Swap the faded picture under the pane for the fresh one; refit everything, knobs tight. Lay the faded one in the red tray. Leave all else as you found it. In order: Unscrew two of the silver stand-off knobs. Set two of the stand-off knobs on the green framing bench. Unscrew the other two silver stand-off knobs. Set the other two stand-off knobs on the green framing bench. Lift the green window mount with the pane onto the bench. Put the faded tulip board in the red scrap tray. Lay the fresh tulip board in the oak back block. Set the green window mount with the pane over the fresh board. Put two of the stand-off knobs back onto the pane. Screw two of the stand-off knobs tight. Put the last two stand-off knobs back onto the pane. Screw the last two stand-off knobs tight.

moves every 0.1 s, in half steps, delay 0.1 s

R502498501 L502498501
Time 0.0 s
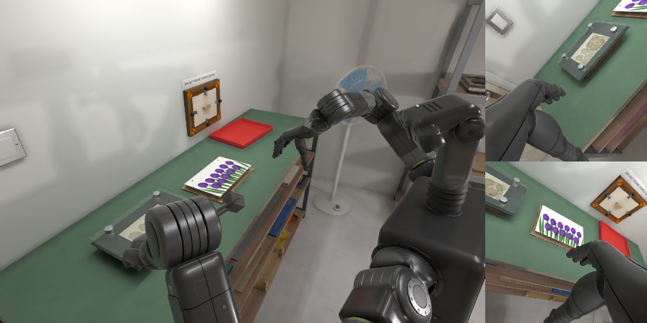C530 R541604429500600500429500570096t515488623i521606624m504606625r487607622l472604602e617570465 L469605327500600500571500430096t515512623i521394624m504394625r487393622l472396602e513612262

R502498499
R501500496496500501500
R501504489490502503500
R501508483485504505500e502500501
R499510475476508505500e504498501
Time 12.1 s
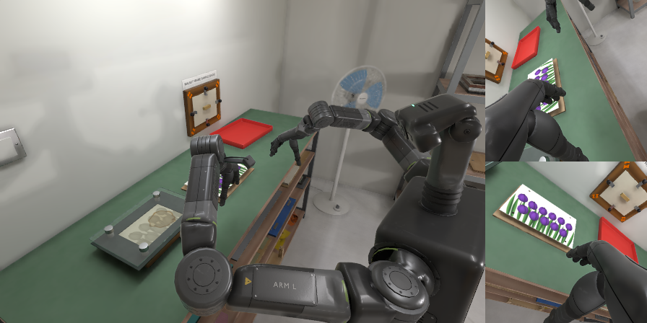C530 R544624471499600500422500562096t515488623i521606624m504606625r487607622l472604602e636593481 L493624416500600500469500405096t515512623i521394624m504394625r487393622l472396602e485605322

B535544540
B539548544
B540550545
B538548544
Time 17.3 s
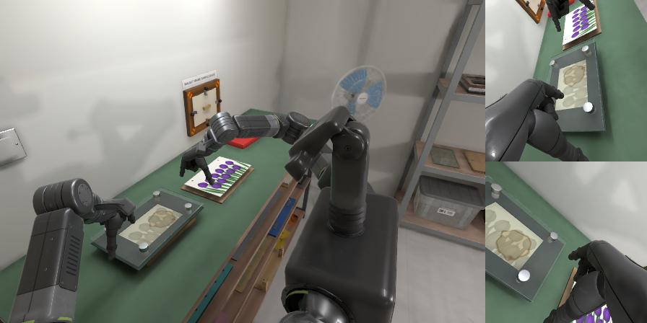C530 R464625436500600500408500540071t515488623i515604624m506543577r490539570l478538562e551593470 L428625369500600500494500400071t515512623i515396624m506457575r490460566l479461560e447605277

R500502496500512500500t500512501i500488501 L504502503500504500500t500488501i500512501
R498506492500524500500t500514501i500487500r500500499l500500499 L506506506500508500500t500487501i500512500
R497510490500534500500i500489500 L506510508500512500500i500511500
R496514488500544500500i500488500 L508514511500516500500i500511500
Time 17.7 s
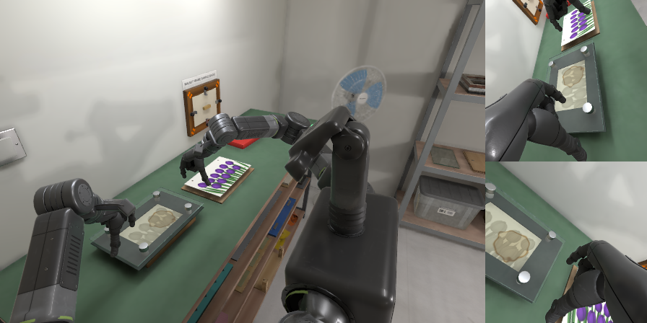C530 R463625435500600500412500547053t515499626i515591626m506543575r490540566l479539560e549593469 L429625370500600500492500400053t515501626i515409626m506457575r490460566l479461560e446605278

R495514487500548500500t500503498i500488500 L508514511500516500500t500496498i500511500
R494514485500550500500t500509500i500489500 L508514511500516500500t500491500i500511500
R494516485502550499500t500512500i500495500e449490468 L510514510500518500500t500489500i500505500
R494516485502550499500t500512500i500496500e452482465 L511516512500518500500t500489500i500505500
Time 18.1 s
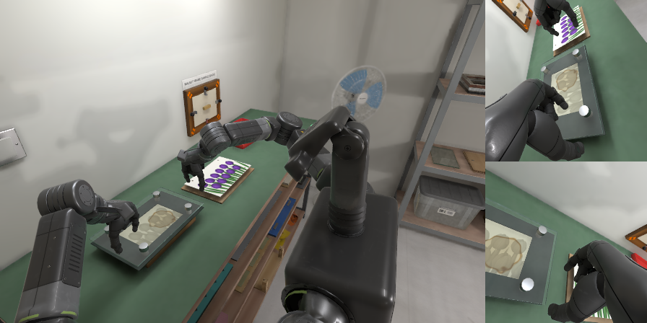C530 R462628433500600499431501572038t515507624i515576626m506543575r490540566l479539559e541591465 L430629372500600500481500402038t515493625i515423626m506457575r490460566l479461560e446607281

R494516485500552500500t500505500i500499500e457470462 L509516513500518500500t500491500
R494514485501550502500i500493499m500500499r500500499e460462456 L509514513501518502500t500500499i500505499m500500499
R495516487501550502500i500499500m500501500r499500500e462454450 L509516513501518502500t500501500i500501500
R495514487500550500500t500501500m500501500r499500500e463456447 L508516511500516500500t499500500
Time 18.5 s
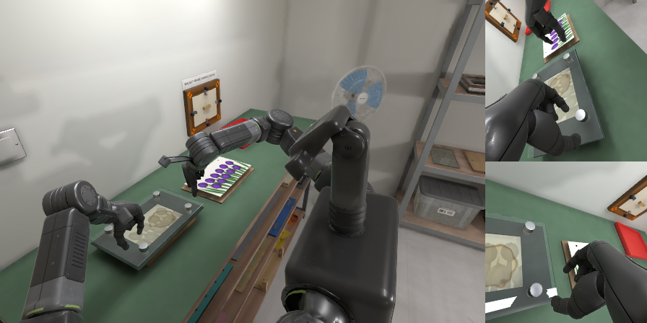C530 R461632430500600500460500591026t515517625i516572625m506543574r490540566l479539559e532586457 L431632375500600500469500405025t515482624i515428625m506457574r490460566l479461560e445609284

R495514487500552500500t500507499i500495499m500500499r500500499e464460446 L509514513500516500500t500493499i500505499r500500499l500500499
R495514487500550500500t500502500i499500500m500499500r501500500e466464446 L509514513500516500500t500498500i499500500m500500501l501500500
R495516487500550500500t500502500i500499500e464470442 L509516513500518500500t500497500
R495514487500548500500i500503500m500500501e467474443 L509516513500518500500l500500501
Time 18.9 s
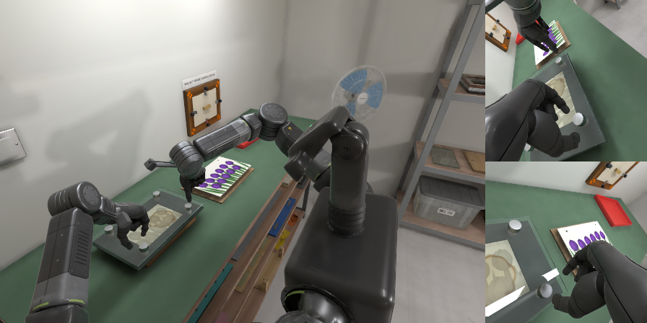C530 R459636427500600500493500600021t515521624i515569625m506543573r490540566l479539559e525578447 L433636378500600500458500409021t515479624i515431625m506457574r490460566l479461559e444611288

R496512488500544500500i500502500e467490452 L508514511500516500500t500499500i500499500
R497510490500536500500 L507508510500512500500
R499506494500524500500 L507506505500508500500
R501502497500514500500
